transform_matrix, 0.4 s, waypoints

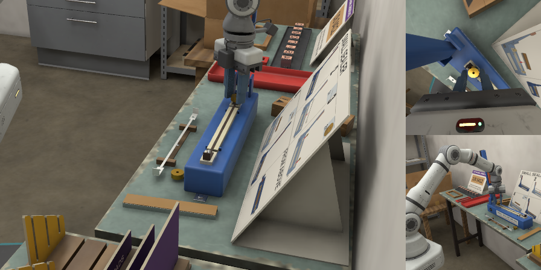R 700 -76 86, 0 0 -100, 55 -84 0, 30. Base. Camera 506 -1198 592, 10 88 -47, 100 -9 4
matrix: 0.837 0.547 -0.004 0.700 0.547 -0.837 -0.001 -0.076 -0.004 -0.001 -1.000 0.086; gripper: 0.030
base: 0.000 0.000 0.000

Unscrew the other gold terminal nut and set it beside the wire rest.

matrix: 0.460 0.888 -0.003 0.702 0.888 -0.460 0.005 -0.078 0.003 -0.005 -1.000 0.086; gripper: 0.020
